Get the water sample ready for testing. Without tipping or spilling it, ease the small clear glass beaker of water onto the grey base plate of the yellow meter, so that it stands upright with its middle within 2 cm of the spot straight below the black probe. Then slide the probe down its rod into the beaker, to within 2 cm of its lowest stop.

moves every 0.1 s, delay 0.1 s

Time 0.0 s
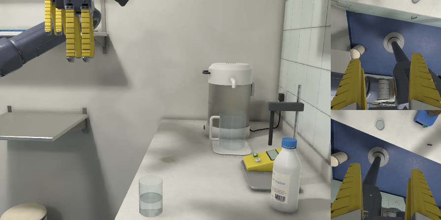C513 R454512429500600500515500401110e445470345 L418498504500600500514500401110e421479581

hold
L502503499
L505507498499502499500e500502502
L511515495498504497500e499505504
L517523493497506495500
L524533490497509492500
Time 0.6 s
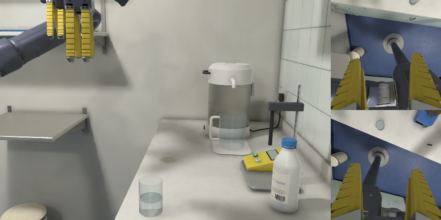C513 R454512429500600500515500401110e445470345 L421502503503600498510498401110e421480582

L529539487495512490500
L530541486494514488500
L529540487494514488500
L528537487494514488500
L527535487494514488500
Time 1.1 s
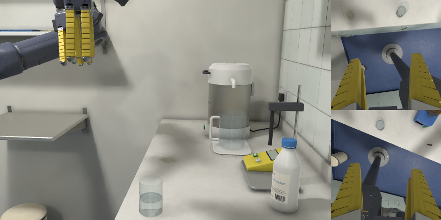C513 R454512429500600500515500401110e445470345 L435522496519597488487490401110e426495584

L526534488493514487500e502541509
L525534488493515487500
L524533488494515488500
L524533488494514488500
L524532488494514488500
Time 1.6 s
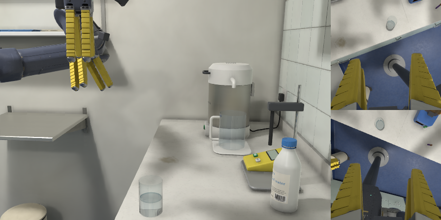C513 R454512429500600500515500401110e445470345 L448540490532590471460485410110e427514588

L524533488494514487500
L524532487494514487500
L524533487493514488480
L525534486493514488500e487548505
L526535486494514487500e486539505
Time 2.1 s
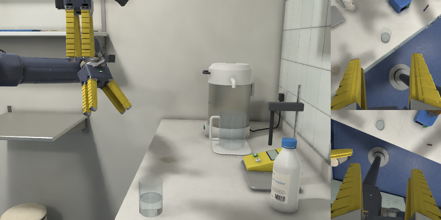C513 R454512429500600500515500401110e445471345 L460557483540578452436487424110e423535592

L527536484494514487500e488523505
L527537483494514488500e491511505
L528539481494514488500e497506501
L528539479494513489500e504503496
L526535479495511491500e510499491
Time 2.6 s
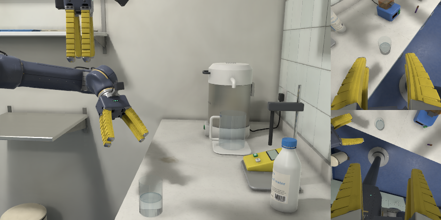C513 R454512429500600500515500401110e445470345 L473576473540564435417495444090e419546593

L521529481496508493500e514495489
L515520486498504495500e513494489
L509513490e511496491
L506506494e507498494
hold
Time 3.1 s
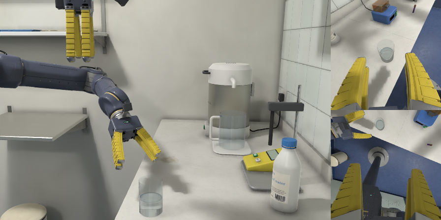C513 R454512429500600500515500401110e445470345 L481587465539557428412500453090e425545588

hold
L500500500
L502502497
L504505492e507497493
L507510485e515494486
L510514480e520492480
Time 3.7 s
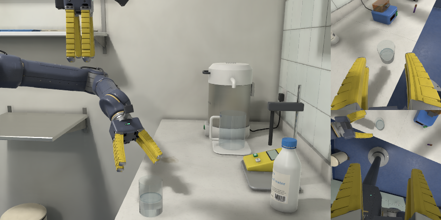C513 R454512429500600500515500401110e445470345 L482588464539558428412500453090e427544586

L512518475e522495476
L513519474e521501474
L513518475
L512517478
L510514482
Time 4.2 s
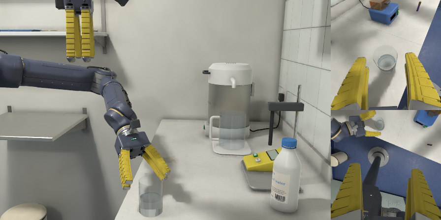C513 R454512429500600500515500401110e445470345 L488597452539558428412500453090e437544574

L507511486499500500476
L505508491
L503505495
L502502497
hold
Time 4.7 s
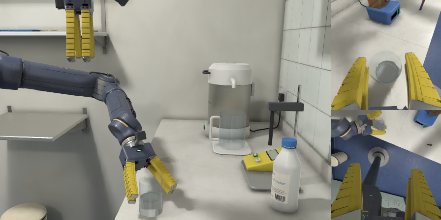C513 R454512429500600500515500401110e445470345 L492602445538557427412499453087e441549567

hold
L500500501500500500489
hold
hold
hold
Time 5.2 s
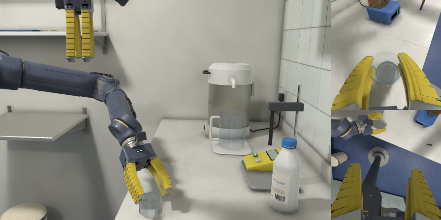C513 R454512429500600500515500401110e445470345 L492603445538557427412500453060e441549567

L500500500500500500493
L500500500500500500504
hold
hold
hold
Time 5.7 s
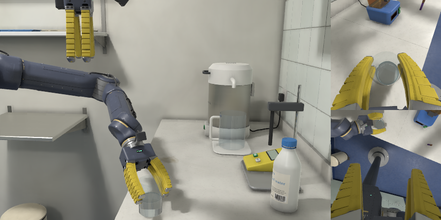C513 R454512429500600500515500401110e445470345 L492603445538557427412500453059e441549567

hold
hold
L500497500
L500493500
L500488500
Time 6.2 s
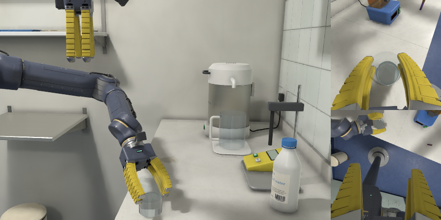C513 R454512429500600500515500401110e445470345 L492602445538557427412500453059e441549567

L500485500
L500486500
L499490500
hold
L500498500
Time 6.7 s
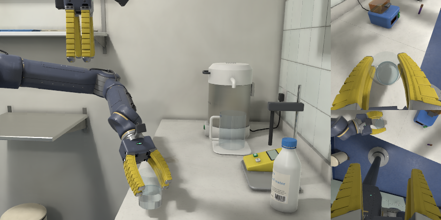C513 R454512429500600500515500401110e445470345 L492597445538557427412500453059e441544567

hold
hold
L502500501501499500500
L505500502
L511499506500497500500
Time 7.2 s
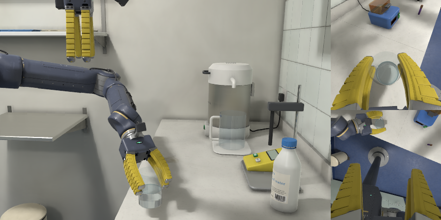C513 R454512429500600500515500401110e445470345 L492596445539557428412500453059e442544567

L518499510500495500500
L527500514500493500500
L534500517500490500500
L541500520500487500500
L544500523500485500500
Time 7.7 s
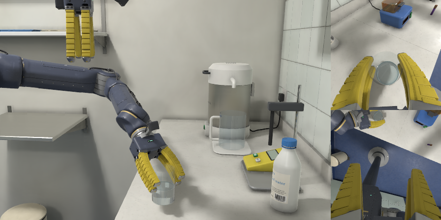C513 R454512429500600500515500401110e445470345 L503596450546557432417500444059e442544567

L545499523500484500500
L543499522500483500500
L541499521500483499500
L540500520500483499500
L539499520501483500500
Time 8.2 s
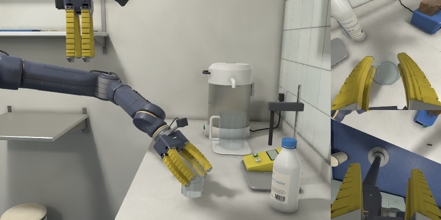C513 R454512429500600500515500401110e445470345 L526596461562557447435499424059e443548564

L539499520501483500500
L538499519500483499500
L538500520500483499500
L539499520500483500500
L540499521500482500500
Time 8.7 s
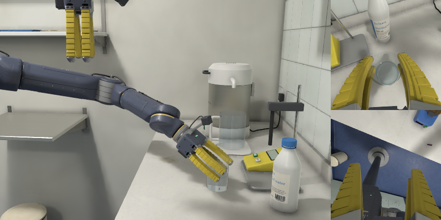C513 R454512429500600500515500401110e445470345 L546596471575557467460499408059e446550556

L541499521500483500500
L543499522501483499500
L545499523501484499500
L544500522501484500500e515491457
L541500521500486500500e515485454
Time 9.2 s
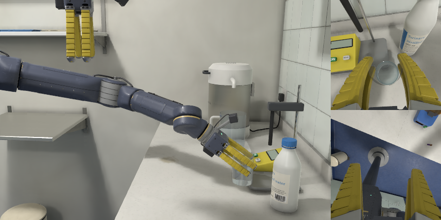C513 R454512429500600500515500401110e445470345 L568596482581557490488500401059e452550541

L538498518500489500500e512487451
L531498515501494500500
L524499511501497500500
L516503507
L509507504500499499500
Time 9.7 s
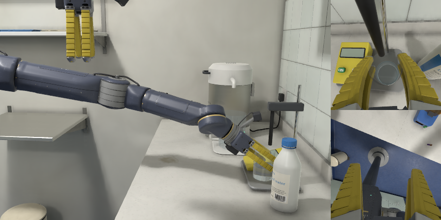C513 R454512429500600500515500401110e445470345 L586597491581558502503500400059e457546517

L504507502
L501505500
hold
hold
L500501500500500500522
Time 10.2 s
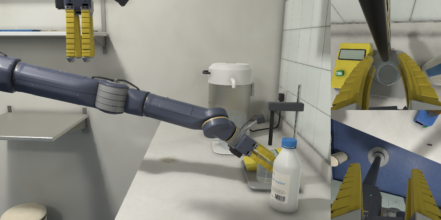C513 R454512429500600500515500401110e445470345 L588599492582557503504500400059e457548509

hold
hold
hold
hold
hold
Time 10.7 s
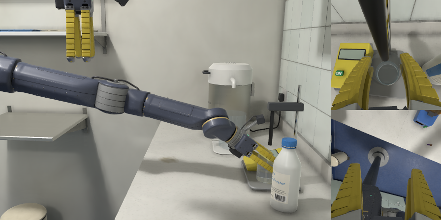C513 R454512429500600500515500401110e445470345 L588599492582557503504500400075e457548509

hold
hold
L499498499
L497494499
L495485500
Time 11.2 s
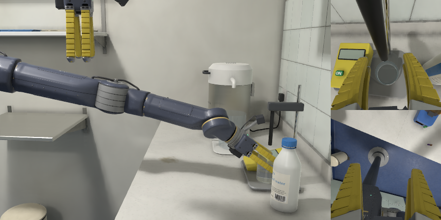C513 R454512429500600500515500401110e445470345 L588599492582557503504500400083e457548510

L492476501500501501500
L491465500500502501500
L491456500500504501500
L493449499500505501500
L496447499500506501500
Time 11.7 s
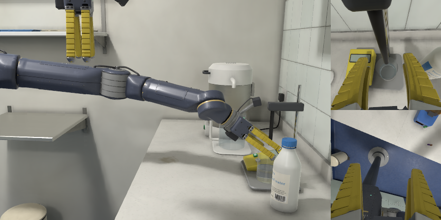C513 R454512429500600500515500401110e445471345 L584583492582558501501500400083e458539526

L500448498500506501469
L504450498500506501500
L508456498500505501500
L510465498499504501500
L510476498
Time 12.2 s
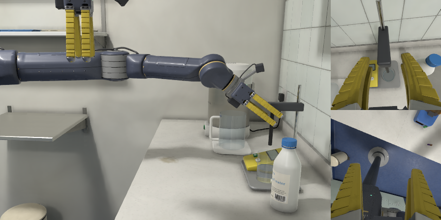C513 R454512429500600500515500401110e445471345 L585558491581559493491500400068e458523530

L508486499
L505492500
hold
hold
hold
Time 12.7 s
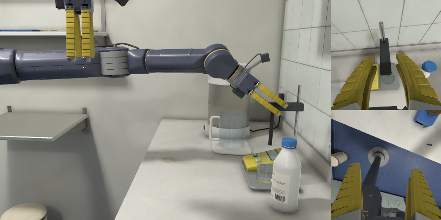C513 R454512429500600500515500401110e445470345 L588552491580559492490500400053e459520524

hold
L500500500501500500464
hold
hold
hold
hold
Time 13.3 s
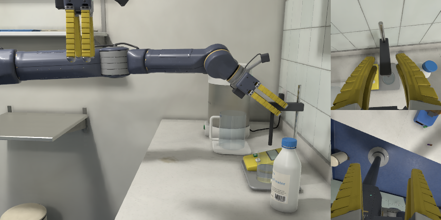C513 R454512429500600500515500401110e445470345 L588552491580559493490501400047e459520523

hold
hold
hold
hold
hold
L501503499499500500492
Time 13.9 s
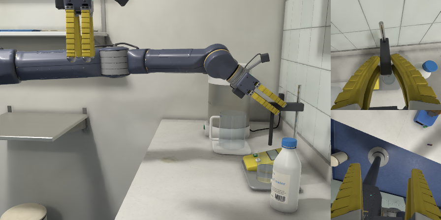C513 R454512429500600500515500401110e445470345 L588552491580559493490501400024e459520524

L501507499
L501515499
L501523499500500500500
L501530499
L501534499
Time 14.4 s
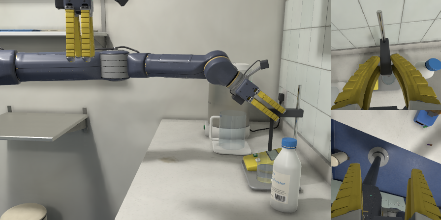C513 R454512429500600500515500401110e445470345 L588558491581559492490500400024e459523524

L501536499
L501534499
L501530499
L500525499
L500519499
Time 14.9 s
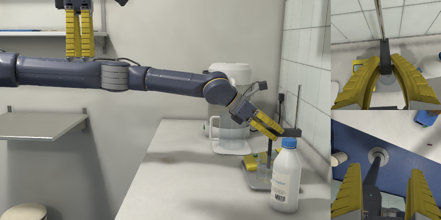C513 R454512429500600500515500401110e445470345 L588574491581559492490500400024e459532523

L501513499
L501508499
hold
hold
hold
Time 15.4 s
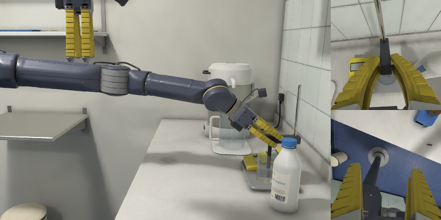C513 R454512429500600500515500401110e445470345 L588579491581559492490500400024e459535522

L500500500
hold
hold
hold
L501500500500500500520
hold
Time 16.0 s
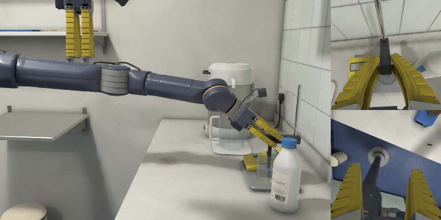C513 R454512429500600500515500401110e445470345 L588579491581559492490500401024e459535522

hold
hold
hold
hold
L498499500500500500540
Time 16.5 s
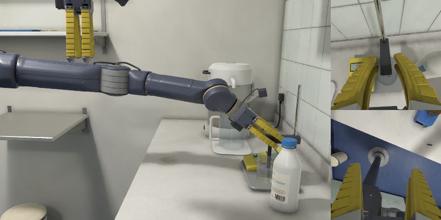C513 R454512429500600500515500401110e445470345 L588579491581559492490500401043e459535522

L495496500500500500540
L489491501500500500540
L479485501500500500540
L469479503500500500532
L462474504
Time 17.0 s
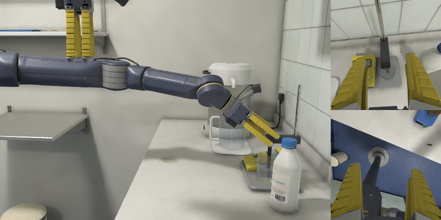C513 R454512429500600500515500401110e445471345 L582574491581558493490501400099e457532531

L461473504
L466476503
L474481502
L482488501
L489494501
